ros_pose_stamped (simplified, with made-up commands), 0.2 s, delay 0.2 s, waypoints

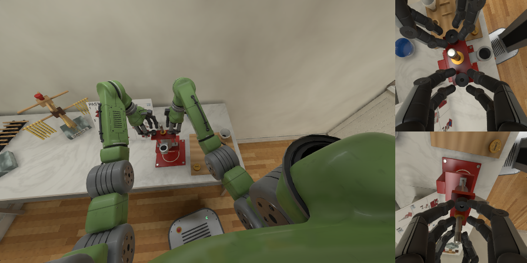R 545 -41 301, 8 32 -94, -99 9 -5, 22, tips 19 -19 146, 18 19 147, -18 18 147, -18 -19 147. L 570 57 300, -8 -31 -95, -87 49 -9, 20, tips 18 18 146, 18 -18 146, -18 -18 146, -18 18 146. Base. Camera 104 -25 845, 56 -20 -81, -34 -94 0
right_pose: {position: {x: 0.5446, y: -0.0408, z: 0.3007}, orientation: {x: -0.666, y: 0.727, z: 0.092, w: 0.139}}
right_gripper: {position: 0.0215}
right_thumb: {thumb_x: 0.0185, thumb_y: -0.0187, thumb_z: 0.1465}
right_index: {index_x: 0.0184, index_y: 0.0188, index_z: 0.1467}
right_middle: {middle_x: -0.0184, middle_y: 0.0183, middle_z: 0.1467}
right_ring: {ring_x: -0.0184, ring_y: -0.0185, ring_z: 0.1466}
left_pose: {position: {x: 0.5703, y: 0.0571, z: 0.3005}, orientation: {x: 0.491, y: -0.855, z: 0.117, w: 0.116}}
left_gripper: {position: 0.0198}
left_thumb: {thumb_x: 0.0181, thumb_y: 0.0179, thumb_z: 0.1461}
left_index: {index_x: 0.0184, index_y: -0.0179, index_z: 0.1463}
left_middle: {middle_x: -0.0184, middle_y: -0.0181, middle_z: 0.1462}
left_ring: {ring_x: -0.0184, ring_y: 0.0179, ring_z: 0.1462}
base: {forward: 0.0000, left: 0.0000, turn_left: 0.000}

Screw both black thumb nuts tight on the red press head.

right_pose: {position: {x: 0.5440, y: -0.0414, z: 0.2978}, orientation: {x: -0.913, y: 0.372, z: 0.024, w: 0.165}}
right_gripper: {position: 0.0217}
right_thumb: {thumb_x: 0.0182, thumb_y: -0.0187, thumb_z: 0.1460}
right_index: {index_x: 0.0184, index_y: 0.0186, index_z: 0.1470}
right_middle: {middle_x: -0.0184, middle_y: 0.0185, middle_z: 0.1467}
right_ring: {ring_x: -0.0184, ring_y: -0.0185, ring_z: 0.1470}
left_pose: {position: {x: 0.5696, y: 0.0575, z: 0.2981}, orientation: {x: 0.810, y: -0.563, z: 0.054, w: 0.156}}
left_gripper: {position: 0.0193}
left_thumb: {thumb_x: 0.0186, thumb_y: 0.0177, thumb_z: 0.1462}
left_index: {index_x: 0.0184, index_y: -0.0176, index_z: 0.1457}
left_middle: {middle_x: -0.0184, middle_y: -0.0182, middle_z: 0.1462}
left_ring: {ring_x: -0.0184, ring_y: 0.0177, ring_z: 0.1457}
base: {forward: 0.0002, left: -0.0001, turn_left: 0.000}
